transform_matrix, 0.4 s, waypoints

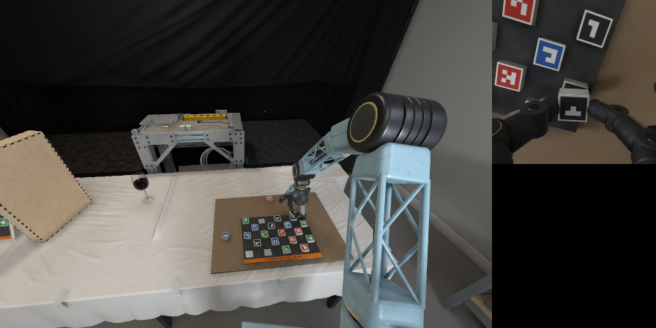R 679 0 823, 0 0 -100, 92 40 0, 28, tips 0 -27 175, 30 95 176, 0 24 177, -30 98 175. Base. Head 5 35. Camera 28 210 1585, 81 6 -58, 8 -100 0
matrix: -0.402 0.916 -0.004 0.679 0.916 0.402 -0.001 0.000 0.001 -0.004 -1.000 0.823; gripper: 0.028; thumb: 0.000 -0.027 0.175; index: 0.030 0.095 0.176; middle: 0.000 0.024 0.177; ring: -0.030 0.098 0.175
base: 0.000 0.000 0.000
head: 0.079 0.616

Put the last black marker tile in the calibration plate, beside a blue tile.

matrix: -0.256 0.967 -0.011 0.660 0.967 0.256 0.009 0.112 0.011 -0.008 -1.000 0.822; gripper: 0.013; thumb: 0.000 -0.012 0.170; middle: 0.000 -0.001 0.168; ring: -0.030 0.095 0.176
